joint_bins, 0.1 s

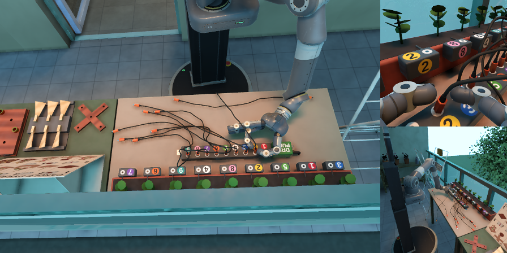R joints -38 68 -7 98 112 -84 101, 669 61 65, 65 -73 -21, -75 -66 0, 16, tips 0 -21 158, 30 125 157, 0 18 160, -30 124 157. Torso joints 740. Base. Camera 961 -172 1009, -42 0 -91, 13 99 -7

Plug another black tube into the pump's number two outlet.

128 128 128 128 128 128 128 24 128 128 128 128 128 128 128 128 128 128 128 128 128 128 128 128
